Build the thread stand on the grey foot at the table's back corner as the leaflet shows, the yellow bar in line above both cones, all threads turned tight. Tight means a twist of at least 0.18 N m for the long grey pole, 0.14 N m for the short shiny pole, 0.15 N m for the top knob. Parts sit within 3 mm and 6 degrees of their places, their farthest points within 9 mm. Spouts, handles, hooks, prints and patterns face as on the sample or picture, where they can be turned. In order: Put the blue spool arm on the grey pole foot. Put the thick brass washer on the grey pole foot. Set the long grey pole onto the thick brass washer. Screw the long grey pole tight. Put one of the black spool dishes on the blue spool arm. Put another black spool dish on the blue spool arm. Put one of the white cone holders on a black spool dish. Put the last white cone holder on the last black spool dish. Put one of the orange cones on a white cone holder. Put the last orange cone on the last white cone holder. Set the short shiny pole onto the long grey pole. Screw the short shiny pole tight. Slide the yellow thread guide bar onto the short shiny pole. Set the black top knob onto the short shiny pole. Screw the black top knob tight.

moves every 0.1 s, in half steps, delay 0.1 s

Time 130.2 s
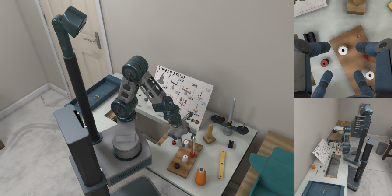C540 R534777485527594518483523404076t500452658i548500657m500548657r452500657e477657487

hold
R500498500
hold
hold
Rt500512500i488500500m500488500r511500500
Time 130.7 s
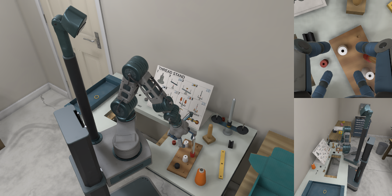C540 R534777485528594518483523404076t500452658i548500657m500548657r452500657e477658487

hold
Rt500512500i488500500m500488500r511500500
Ri495500500m500495500
Rt500505500i495500500m500495500r504500500
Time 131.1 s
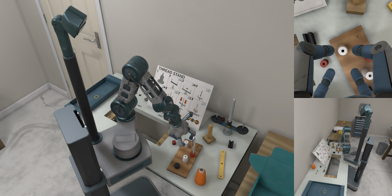C540 R534777485528594518483523404054t500464658i537500657m500537657r462500657e477658487

Ri496500500r504500500
Rt500504499i495500499m500495499r504500499
Rt500510496i485500495m500485495r514500495
R503510503t500499500i499500500m500499500r501500500
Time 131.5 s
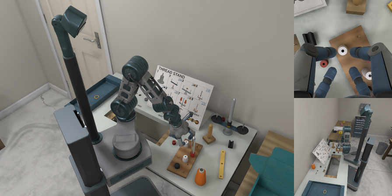C540 R534777485528594518483523404044t500469657i532500657m500532657r467500657e477658487

R509526506i503500501m500503501
R512542509r495500503
R514552509
R514550509
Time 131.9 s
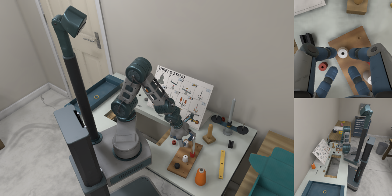C540 R536782486527595518482523404042t500469657i530500657m500530657r469500657e482660486

R512540509
R507526506
R504512501
hold
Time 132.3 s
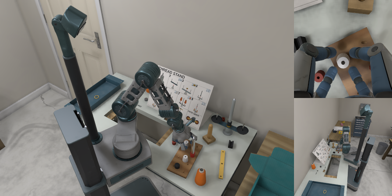C540 R538791488527595518483523404043t500468657i531500657m500531657r469500658e491665483

hold
hold
Rt500512500i489500500m500489500r512500500
hold
Rt500512500i488500500m500489500r513500500
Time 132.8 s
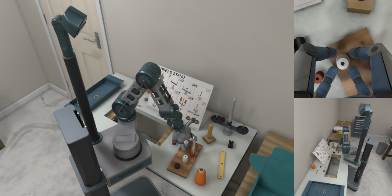C540 R539791487528594518483523404033t500474658i527500657m500526657r474500658e491665483

Rt500502499i497500499m500497499r504500498
Rt500504498i494500497m500494497r507500496
Rt500507496i489500494m500488494r512500493
R500500500t500508495i487500493m500487493r514500493
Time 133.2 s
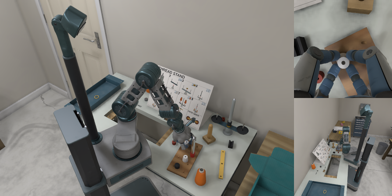C540 R539791487528594518483523404024t500479657i522500657m500522657r479500658e491665483

Rt500508496i488500494r512500494
R500488500t500505497i491500495m500490495r510500495
R502468502t500504498i493500496m500492496r508500496
R510448510
